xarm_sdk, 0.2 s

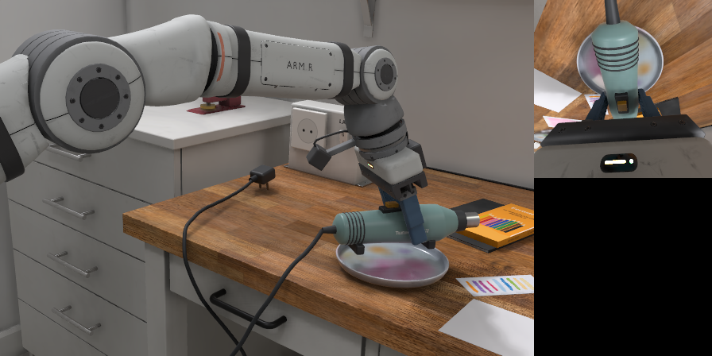R 245 798 60, 22 30 -93, -81 59 0, 52. Camera 596 67 366, -61 74 -30, 76 64 3
arm.set_servo_cartesian([245.1, 798.4, 59.9, -179.8, 21.8, -125.7])
arm.set_gripper_position(404)

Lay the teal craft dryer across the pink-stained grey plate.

arm.set_servo_cartesian([244.9, 798.0, 61.0, -179.8, 21.7, -125.7])
arm.set_gripper_position(327)
